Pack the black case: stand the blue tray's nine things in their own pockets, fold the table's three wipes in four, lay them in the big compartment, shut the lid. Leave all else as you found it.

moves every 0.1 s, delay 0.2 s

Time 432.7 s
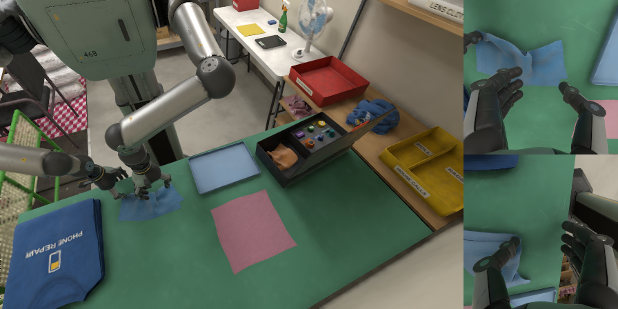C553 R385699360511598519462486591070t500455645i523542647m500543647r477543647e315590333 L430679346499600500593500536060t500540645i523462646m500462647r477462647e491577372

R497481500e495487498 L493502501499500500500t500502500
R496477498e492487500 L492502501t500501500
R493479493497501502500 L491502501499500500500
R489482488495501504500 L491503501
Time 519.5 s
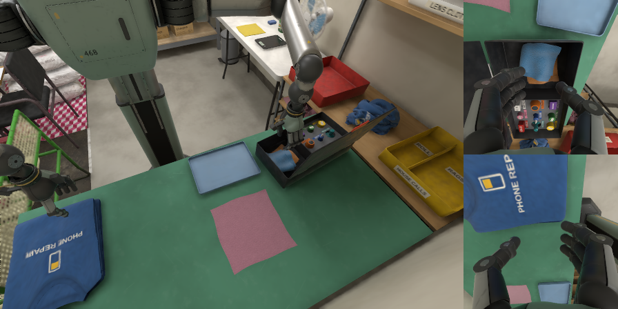C553 R365661327500600500464500593066t500457645i523540647m500540647r477540647e298564337 L554662394500600500457500590052t500535645i523466647m500466647r477466646e544565461

R512498501t500505500e514492491 L469494493500518501500
R512498502t500501500i500499500m500499500r500499500 L468494493500518501500
R512498502t500504500i500498500m500498500r500498500 L469494493499518500500
R512499501t500501500i500499500m500499500 L471495494499518500500
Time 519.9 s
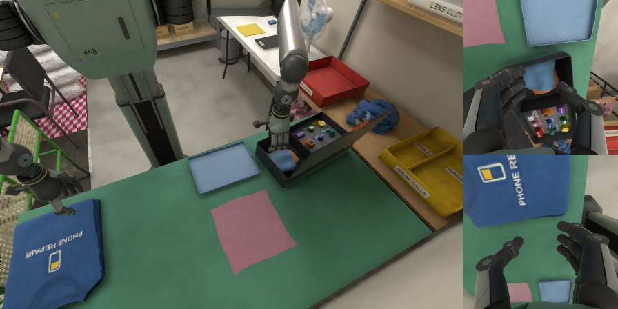C553 R371661327500600500464500593056t500462645i523535647m500535647r477535647e304561333 L539660389500600501487499599052t500535645i523466647m500466647r477466646e544564457

R512499501t500503500e508500496 L473496494500518501500e500496484
R512499502t500506499i500496500m500496500r500496500e512498493 L477497493501518501500
R512498501t500501500i500499500m500499500r500500499e514500493 L481498492500518500500
R512498501e512500493 L483499492500519500500
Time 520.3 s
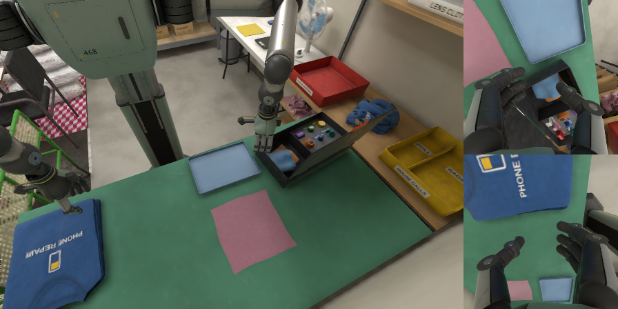C553 R376660328500600500464500593054t500463645i523534647m500534647r477534647e308561331 L529658386500600500511500599052t500535645i523466647m500466647r477466646e544563454

R512498502i500501500m500501500r500501500 L484499492500519500500
R512499501t500499500i500501500r500501500 L484500493500518500500
R512499501 L484500493500518500500
R512499501e512497494 L484498492500518501500
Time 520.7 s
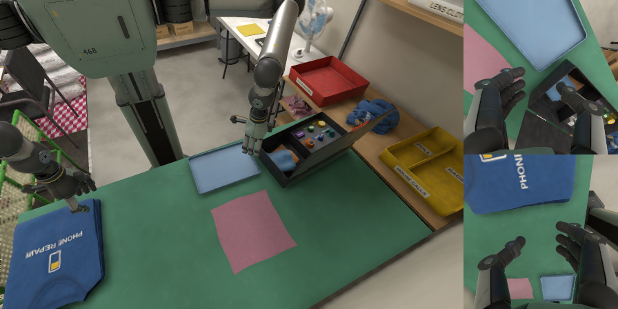C553 R382660328500600500464500593051t500465645i523533647m500533647r477534646e314561328 L522658382500600500538500592052t500535645i523466647m500466647r477466646e544562447

R512499501e513494494 L484499492500518501500
R512498501e516494495 L484499492499518500500
R512498501e515493495 L485499492499517500500e496498484
R512498501e515497496 L485498492500518500500
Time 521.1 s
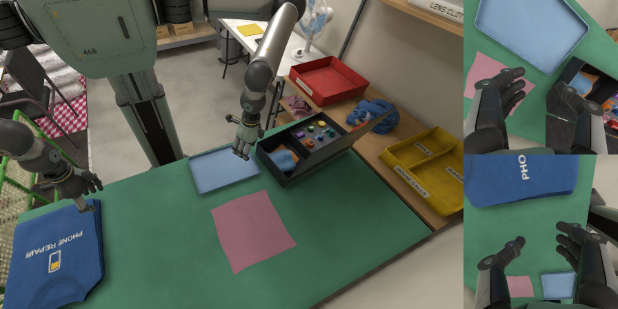C553 R388660328500600500464500593052t500464645i523534647m500533647r477534646e320560326 L516658378500600500562500578052t500535645i523466647m500466647r477466646e544562441

R512498500e515499496 L484498492500518500500
R511500501e513500496 L483500493500518500500
R512499501 L484499492500518500500
R512500501 L484500493500518500500
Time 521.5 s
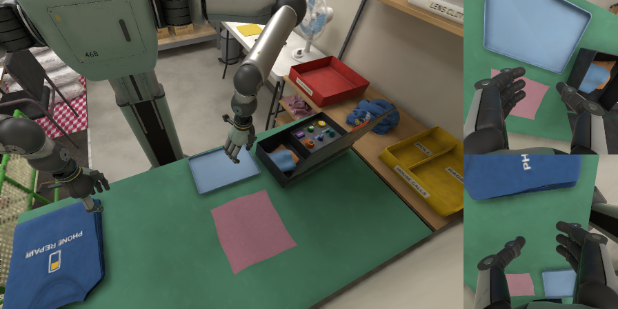C553 R393659328499600500464500593052t500464645i523534647m500533647r477534646e326558325 L509658374500600500581500558052t500535645i523466647m500466647r477466646e543562434

R513498501 L484499492500518500500
R512498501 L484499492500518500500
R512499501 L484499492500518500500
R511499501 L485499493500518500500
